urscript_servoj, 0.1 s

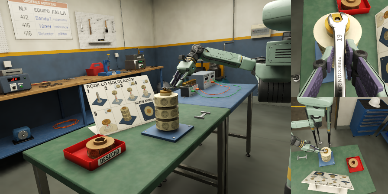R joints 68 94 -70 108 -41 73 -51, 660 75 1035, -4 78 -63, 100 5 1, 20. Torso joints 621. Base. Camera -50 847 1213, 77 -60 -22, -63 -77 -8
servoj([1.1844, 1.6454, -1.2299, 1.8794, -0.7103, 1.2791, -0.8902])
rq_move(213)
set_torso([0.621])
set_base([0.000, 0.000, 0.0000])

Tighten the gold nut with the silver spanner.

servoj([1.2782, 1.6703, -1.2213, 2.0073, -0.7363, 1.1601, -0.7584])
rq_move(255)
set_base([0.000, 0.000, -0.0001])
